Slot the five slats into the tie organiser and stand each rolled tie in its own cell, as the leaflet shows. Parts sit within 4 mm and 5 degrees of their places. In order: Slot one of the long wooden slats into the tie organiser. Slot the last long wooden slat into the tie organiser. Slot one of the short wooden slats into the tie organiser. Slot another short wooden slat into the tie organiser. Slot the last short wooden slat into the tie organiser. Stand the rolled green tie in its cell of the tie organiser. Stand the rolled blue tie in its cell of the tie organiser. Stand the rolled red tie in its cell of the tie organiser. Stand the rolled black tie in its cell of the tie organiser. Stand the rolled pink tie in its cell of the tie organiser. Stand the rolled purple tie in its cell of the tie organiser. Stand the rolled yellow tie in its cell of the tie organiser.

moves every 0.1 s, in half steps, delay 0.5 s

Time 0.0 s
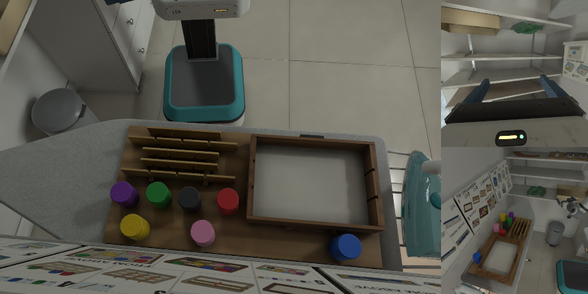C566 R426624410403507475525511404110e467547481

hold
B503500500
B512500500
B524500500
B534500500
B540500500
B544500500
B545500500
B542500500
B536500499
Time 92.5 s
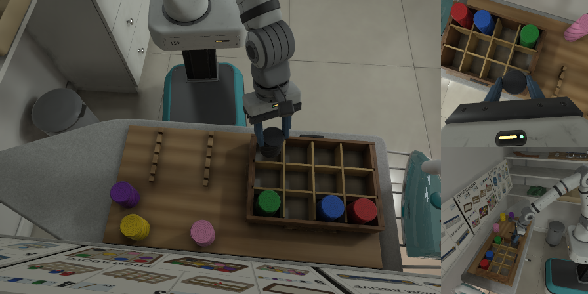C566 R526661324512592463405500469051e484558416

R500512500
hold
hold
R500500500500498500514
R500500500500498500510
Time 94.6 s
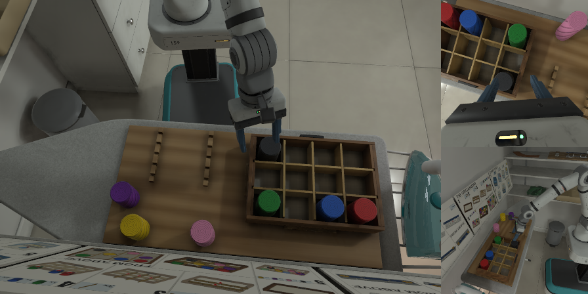C566 R516663319511592463404500471069e481558414

R436500419498508500500
R444502429498508500500
R460502448
R472500467498504502500
R485498484498502502500
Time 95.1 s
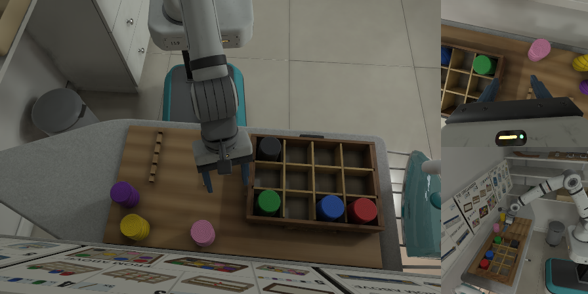C566 R498664295509592461402500478069e476567399

hold
hold
hold
hold
hold
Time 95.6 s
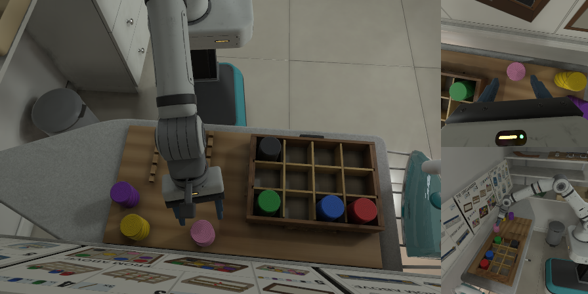C566 R485664279507591460401500484069e471575388

hold
R500500500
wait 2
R501510496
R502524490
R504540482
R504548480
R504542482
R503530488
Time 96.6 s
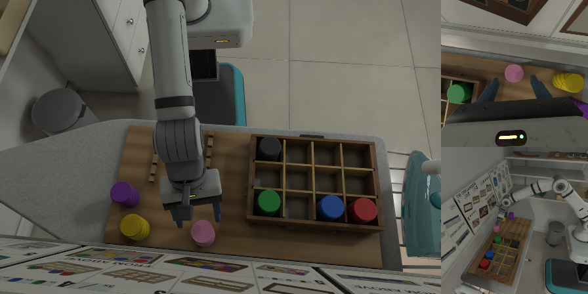C566 R484664278507591460401500484069e471576388

R501514494
hold
hold
R500500502500500500476
hold
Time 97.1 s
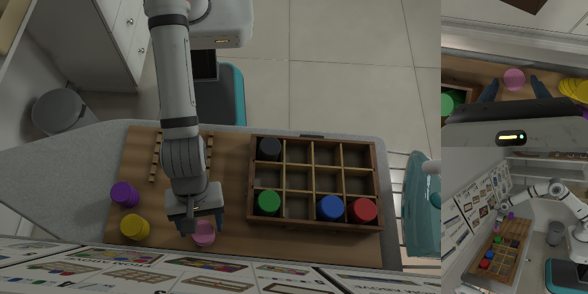C566 R485674274507591460401500484069e472582382

hold
hold
hold
hold
hold
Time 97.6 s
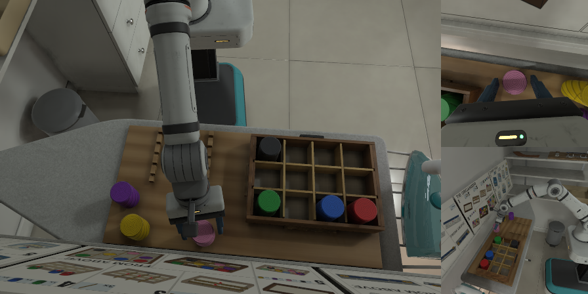C566 R485676273507591460401500484064e472583381

hold
R500484500
R500466500
R503440503
R509424506
R529416518500496500500
R550422533500492500500
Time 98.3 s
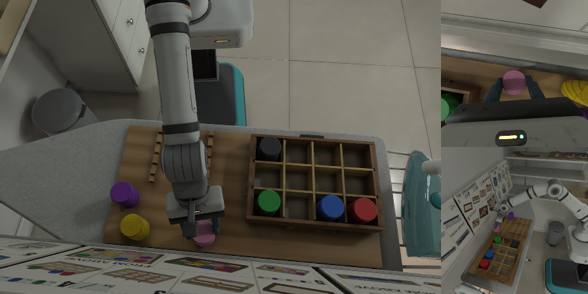C566 R485675273507591460401500484050e472583381

R574444547500490500500
R589470554500488500500
R594490557500488500500
R594496559500488498500
R595498561500488498500
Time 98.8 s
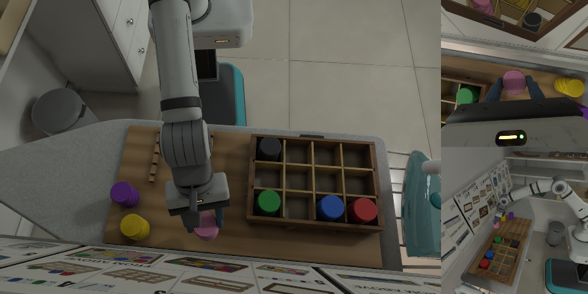C566 R489658276507591460402500482050e473577386

R595500561500486500500
R596500559502486500500
R596500559502488500500
R594498559500488500500
R593498561500488500500
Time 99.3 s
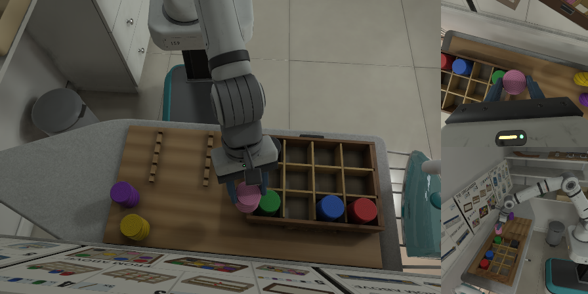C566 R513652291512591460404500472050e480568397

R594498559500486498500
R594502557500486498500
R587508553500488500500
R572516546500490500500
R545524530
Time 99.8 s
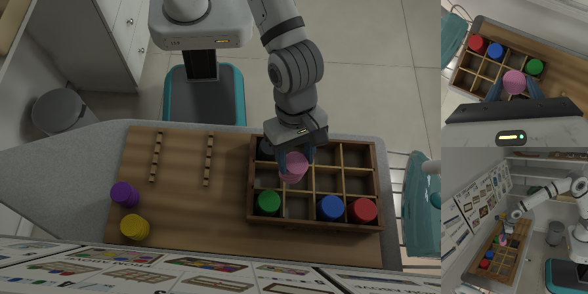C566 R538652307516591462408499461050e489565406

R522528513
R507518504
R502506502
hold
hold
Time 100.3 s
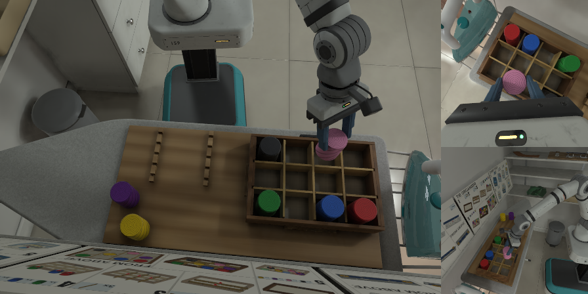C566 R560655321520591464413500451050e498565411

hold
hold
hold
R500510500
R500524498
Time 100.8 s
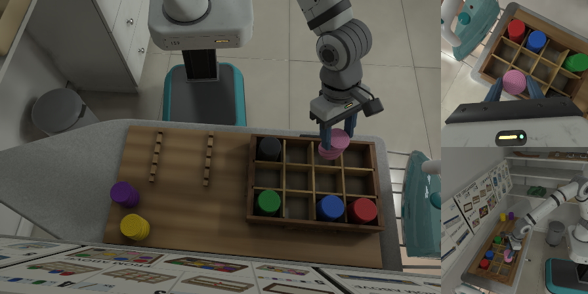C566 R561658322520591464413500451050e499565410

R500540498
R500552498
R500556500
R500550500
R500536502
R500524502
R500512502
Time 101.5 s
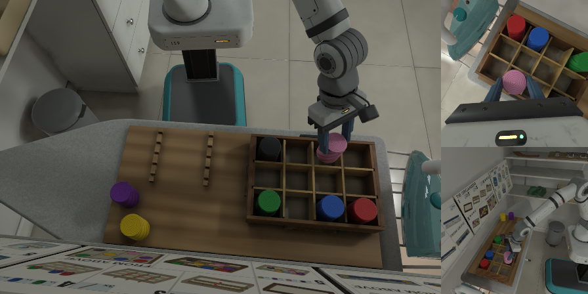C566 R561664321520591464413500451050e500567409

hold
hold
R500504500502498500514
R500504500502498500510
R500504500500500500500
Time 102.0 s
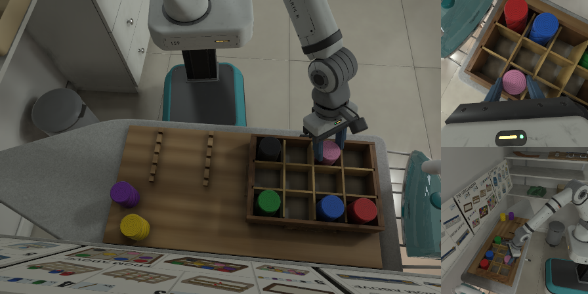C566 R561674321520591464413500451050e503570405

hold
hold
hold
hold
hold
hold
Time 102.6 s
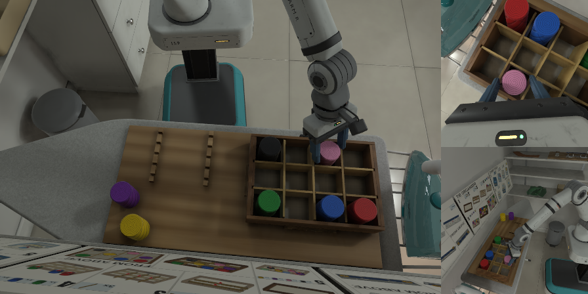C566 R561675321520591464413500451062e503571405

R497486505
R491470512
R477448520
R461438518500504500508
R431454506500508500500
R406478490500512500500
R390496480502514500500
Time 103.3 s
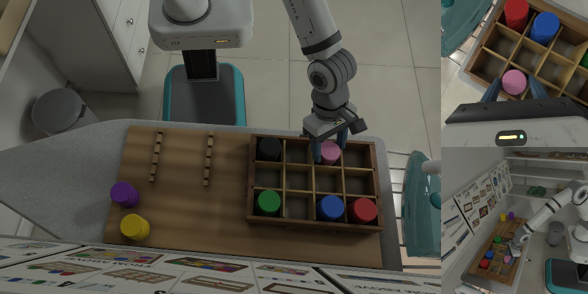C566 R561673322520591464413500451060e502569407

R388500478502514500500
R388502478500514502500
R388500478500514502500
R388500478500514500500
R388502478500514500500
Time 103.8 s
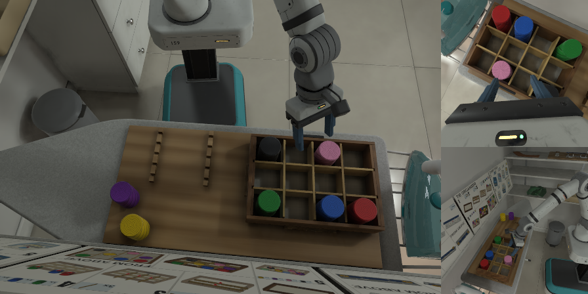C566 R547663324519591463410500456068e493562412

R389502476500514502500
R388502478500514502500
R388502478500514500500
R388500478500514500500
R391502476500514500500
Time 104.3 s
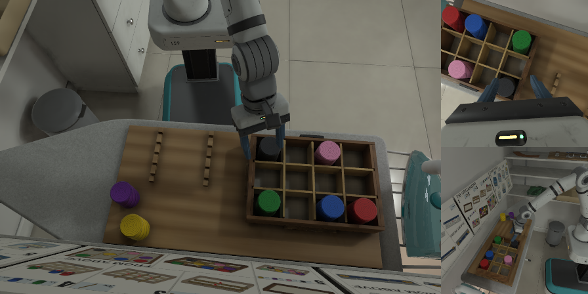C566 R517663318514591461406501467068e481559413

R390502478500514502500
R388502478500514502500
R388500478500514500500
R388502478500514500500
R390502478500514502500
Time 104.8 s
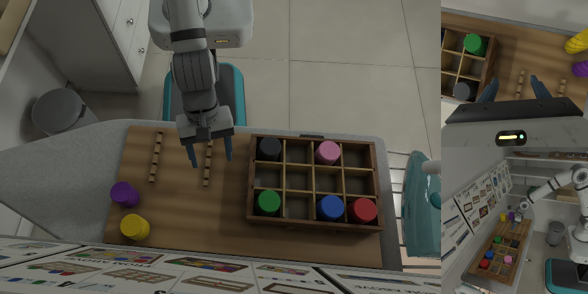C566 R488664311509591460402501479068e471558411

R398500480500514502500
R410500483500512500500
R433502488500510500500
R457500493
R480500496
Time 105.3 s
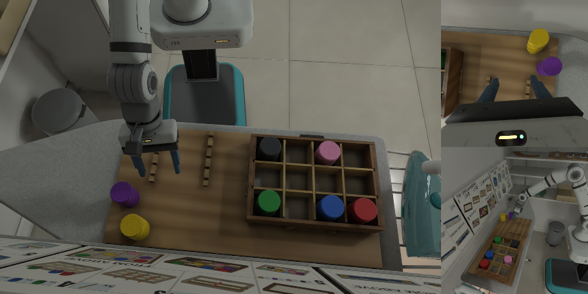C566 R455664304504591459400501493068e459561406

R492498498
R498500500500502500500
hold
hold
hold
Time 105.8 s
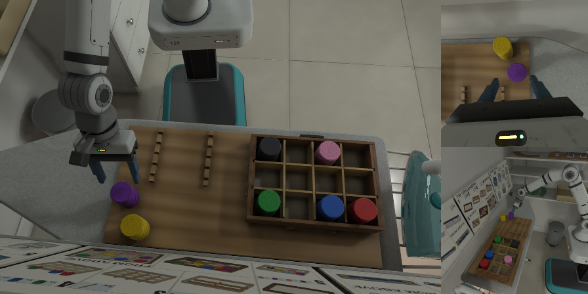C566 R437664301500591459400501501068e453564403

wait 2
R501510496
R502522492
R501538486
R500546482
R500542482
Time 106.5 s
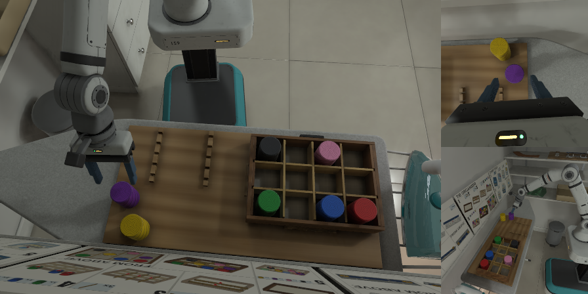C566 R436664300500591459400501502068e453564403

R501530486
R499514494
hold
hold
R500500502500500500476
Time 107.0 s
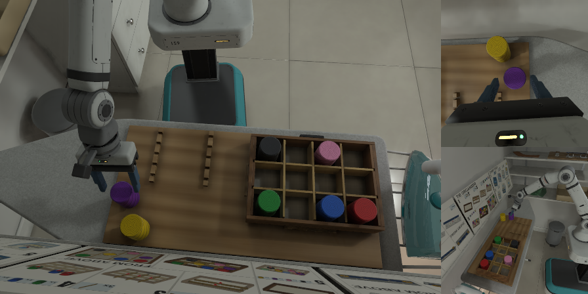C566 R437673297500591459400501502068e452567398

R500500500
hold
hold
hold
hold
hold
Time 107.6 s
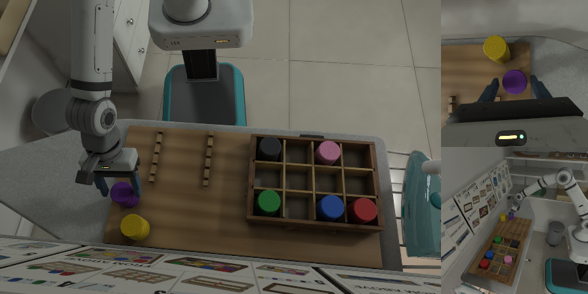C566 R437676296500591459400501502068e451570395

hold
R500484500
R502466500
R506438501
R514420501500498500500
R538416502500496500500
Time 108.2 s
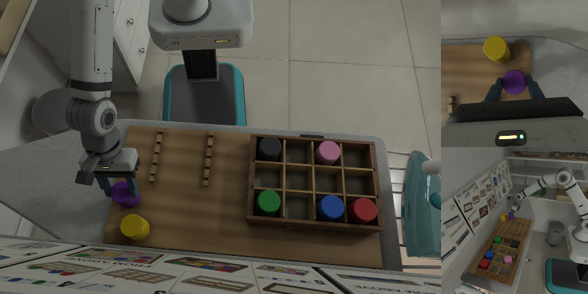C566 R437676296500591459400501502051e451570395

R567424504500492500500
R591450503500490502500
R606474502500488500500
R614492504500486500500
R614498504500486500500
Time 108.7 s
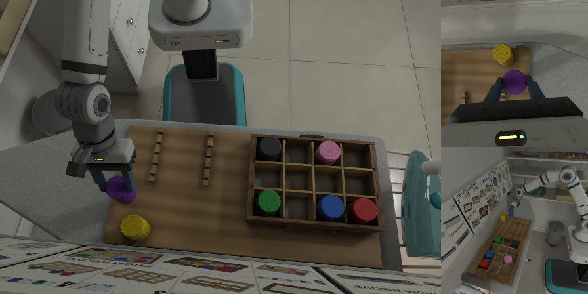C566 R439662296500591459400501501051e453566400

R613500506500488500500
R614500504500488498500
R616498504500486498500
R613498506500486500500
R613500506500488500500
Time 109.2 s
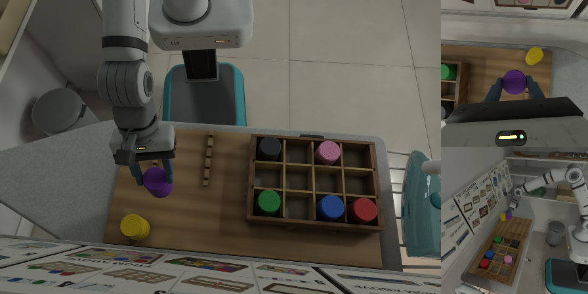C566 R465653297503591459400500491051e462561406

R614500504500488498500
R614498504498488498500
R613498506498486500500
R613498506500486500500
R614500504500488500500
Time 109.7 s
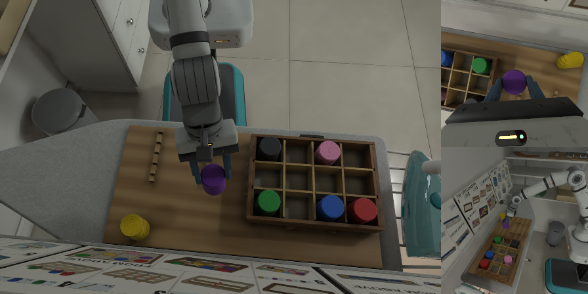C566 R495653299508591460402500479051e473561406

R614500504500488498500
R613498506500486498500
R613498506500486500500
R614500504500488500500
R616500504498488500500
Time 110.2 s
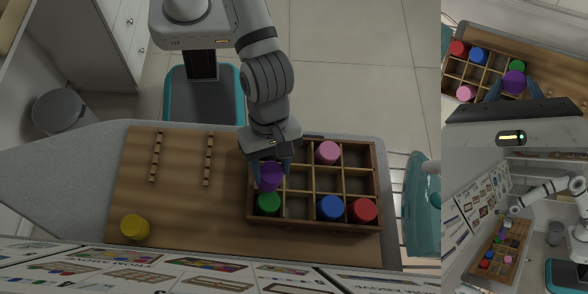C566 R525653300513591461405500468051e484565404

R611500506498488500500
R601506505500488498500
R587516504500490498500
R557524502500492500500
R528526502
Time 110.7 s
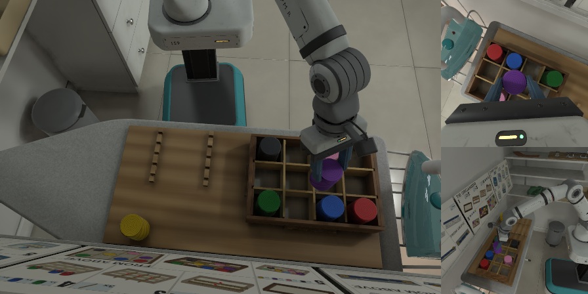C566 R555653302517591463409500458051e498572400

R508518502
hold
hold
hold
hold
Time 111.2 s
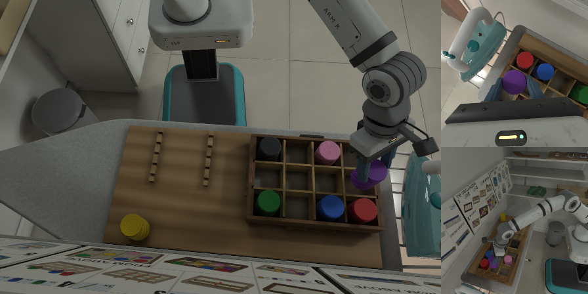C566 R577657303520591465414499450051e510582396

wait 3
R498508500
R498522500
R498540500
R500552500
R500554502
R500546502
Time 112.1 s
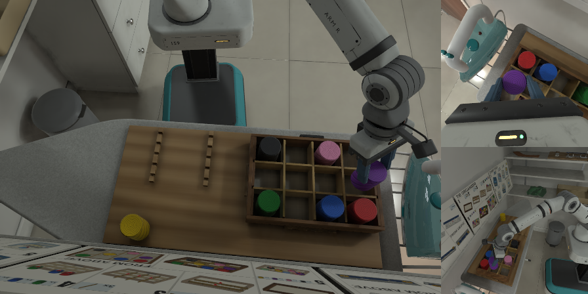C566 R578658303520591465414500450051e511583396

R500534502
R500524500
R500512500
hold
hold
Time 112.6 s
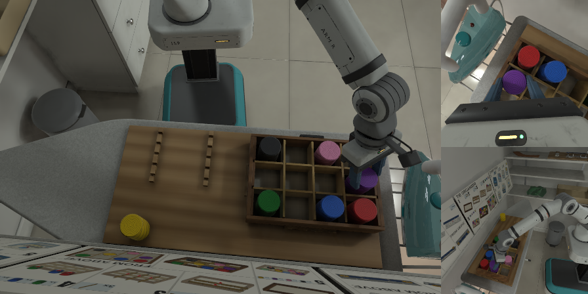C566 R577671303520591465414500450051e512586393

R500502500500500500514
R500502500500500500510
hold
hold
hold
hold
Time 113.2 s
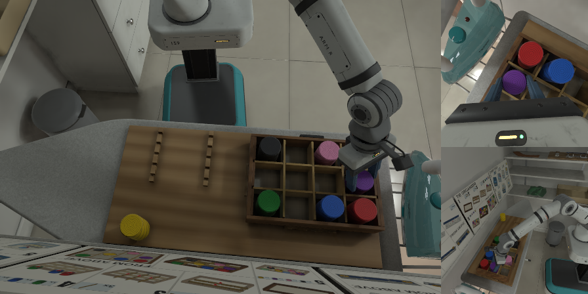C566 R578674303521591464414500450051e513587393

hold
hold
hold
R497486505
R492472510
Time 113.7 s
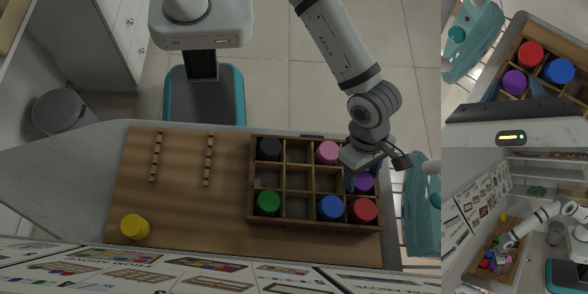C566 R578674303521591464414500450061e513588393

R480450518
R465442519500502500508
R435454508500508500500
R408478492500510500500
R394494481502512500500
R390500480502512500500
R392500481500514500500
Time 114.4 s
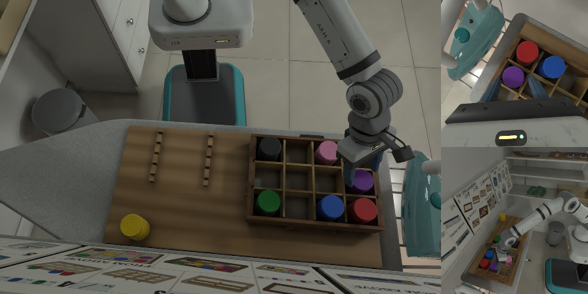C566 R575667305521591464413500450061e511583395

R392500481500514500500
R392502479500514500500
R392502479500512500500
R392500479500512502500
R390500480500512502500
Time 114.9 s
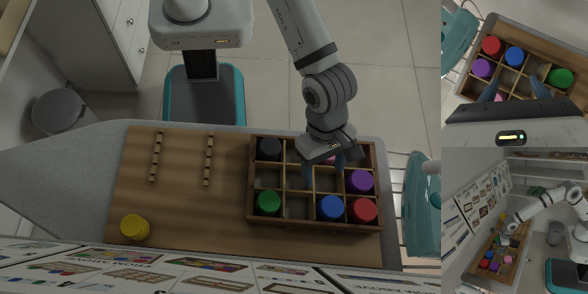C566 R549663303517591463409500459069e499573398

R390500480500514500500
R390502478500514500500
R392502479500514500500
R392502479500512502500
R392500481500512502500
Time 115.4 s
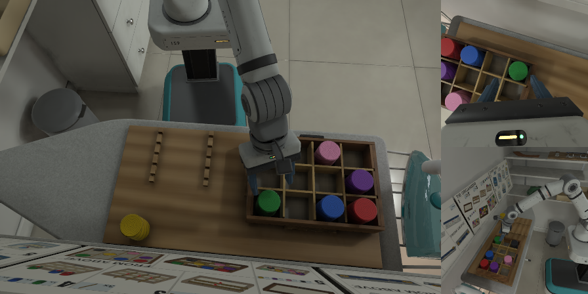C566 R521663297513591461405500470069e486569398

R392500481500514500500
R392502479500514500500
R392502479500512500500
R392502481500512500500
R392500481500514500500
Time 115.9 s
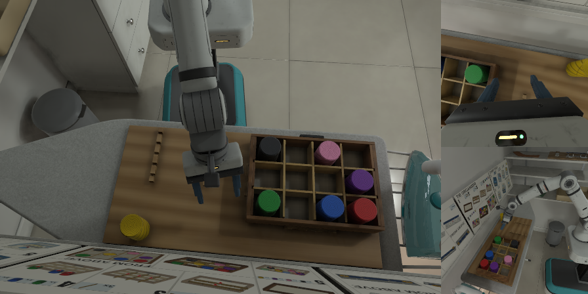C566 R492664291508591459402500481069e475568397

R402500481500512502500
R414502483500510502500
R437500489500508500500
R457500493500506500500
R480500498
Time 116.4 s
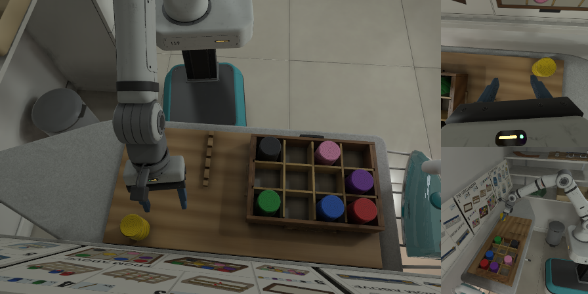C566 R460664285503591459400501494069e461571392

R494498499
R500498500
hold
hold
hold
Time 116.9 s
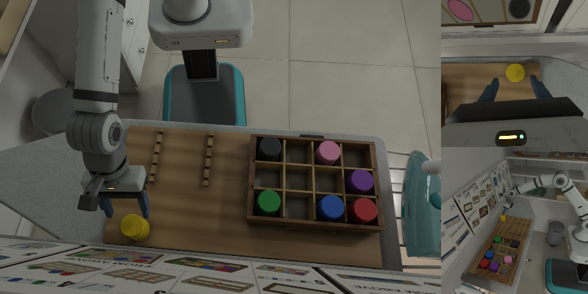C566 R445664282500591459400501500069e455573390

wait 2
R501510496
R500522490
R500538482
R500548480
R500544482
R501530488
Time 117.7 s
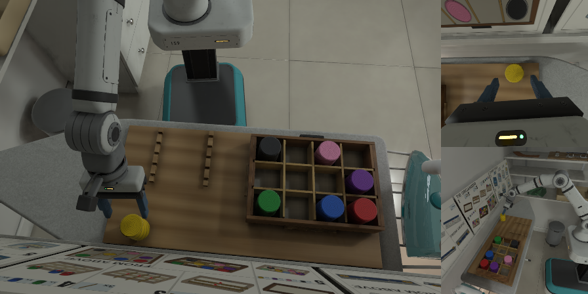C566 R445664282500591459400500500069e455573390

R501514494
hold
hold
R500500502500500500476
hold
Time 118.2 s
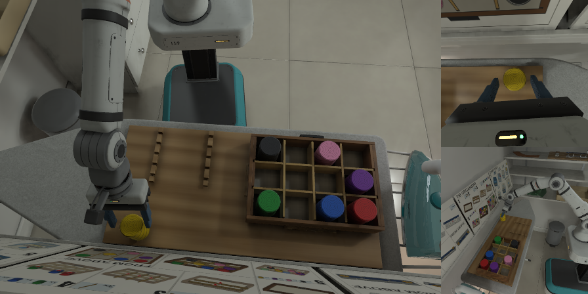C566 R445674277500591459400500500069e455580383

hold
hold
R500498500
hold
hold
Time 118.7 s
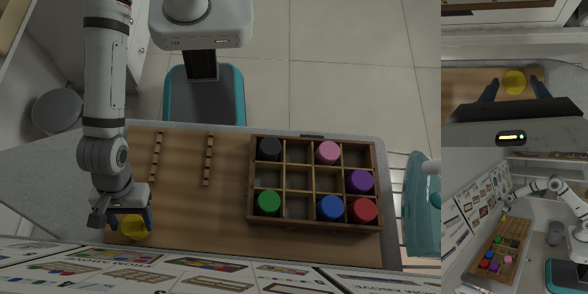C566 R445676277500591459400500500064e455581383

hold
R500486500
R500468500
R503440503
R511422504
R533416509500496500500
R558422517500492500500
